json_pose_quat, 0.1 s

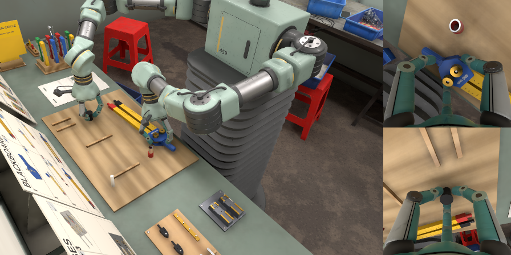R 507 -302 832, 0 0 -100, -77 -64 -1, 20, tips 0 -18 147, 16 10 146, -15 9 147. L 366 -44 834, -5 30 -95, 90 -40 -18, 60, tips 0 40 148, 29 -17 147, -35 -21 147. Base. Camera 855 556 1586, -54 -51 -67, -74 66 10
{"right": {"position": [0.507, -0.302, 0.832], "rotation": [0.003, -0.905, 0.424, 0.000], "gripper": 0.020, "thumb": [0.000, -0.018, 0.147], "index": [0.016, 0.010, 0.146], "middle": [-0.015, 0.009, 0.147]}, "left": {"position": [0.366, -0.044, 0.834], "rotation": [0.143, -0.836, -0.527, -0.059], "gripper": 0.060, "thumb": [0.000, 0.040, 0.148], "index": [0.029, -0.017, 0.147], "middle": [-0.035, -0.021, 0.147]}, "base": [0.000, 0.000, 0.000]}

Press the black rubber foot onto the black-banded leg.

{"right": {"rotation": [0.003, -0.906, 0.424, 0.000], "gripper": 0.012, "thumb": [0.000, -0.014, 0.147], "index": [0.012, 0.007, 0.146], "middle": [-0.012, 0.007, 0.147]}, "left": {"position": [0.365, -0.044, 0.835], "gripper": 0.055, "thumb": [0.000, 0.043, 0.147], "index": [0.018, -0.011, 0.147], "middle": [-0.036, -0.021, 0.146]}}
